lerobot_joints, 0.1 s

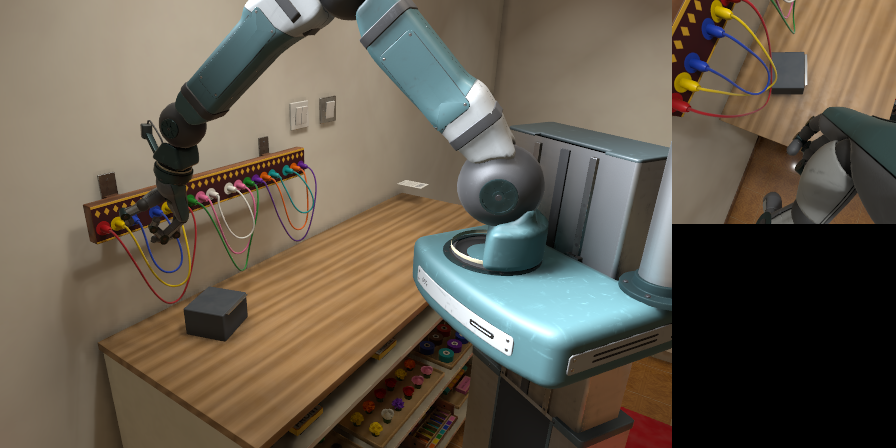R joints 42 34 98 28 129, 540 -393 1150, 78 -8 -62, -61 -30 -73, 31, tips 16 15 108, 16 79 109, 6 44 74. Torso joints 817. Base. Camera 535 530 1506, -36 -86 -37, -92 39 0
{"j1.pos": 41.9, "j2.pos": 33.5, "j3.pos": 98.1, "j4.pos": 27.7, "j5.pos": 128.6, "grip.pos": 33, "thumb_x.pos": 15.7, "thumb_y.pos": 14.6, "thumb_z.pos": 108.1, "index_x.pos": 16.0, "index_y.pos": 78.5, "index_z.pos": 109.1, "middle_x.pos": 6.3, "middle_y.pos": 43.5, "middle_z.pos": 74.0, "t1.pos": 816.6, "forward.pos": 0.0, "left.pos": 0.0, "turn_left.pos": 0.0}

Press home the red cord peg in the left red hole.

{"done": true}
